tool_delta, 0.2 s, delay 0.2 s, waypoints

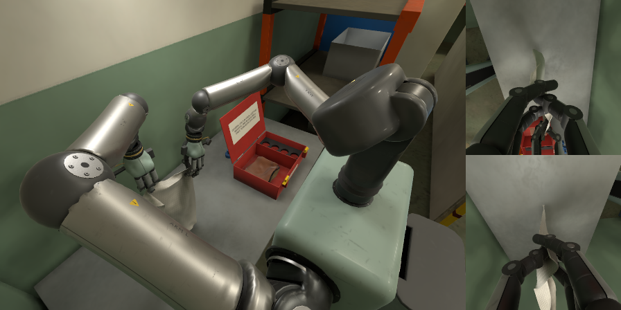R -177 658 601, -18 95 -25, 81 0 -58, 0, tips 0 2 142, 23 -7 143, 0 15 150, -23 -3 143. L -290 568 459, 0 100 0, -70 0 72, 0, tips 0 -7 140, 23 12 140, 0 -17 152, -23 6 140. Base. Camera 1016, -1 69 73, 100 1 0

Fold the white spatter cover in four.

R511484463499521500501t500508495i500500500m500483493r500499500 L496512502500500488500t500486489i500500500m500531486r500500500 B500500500
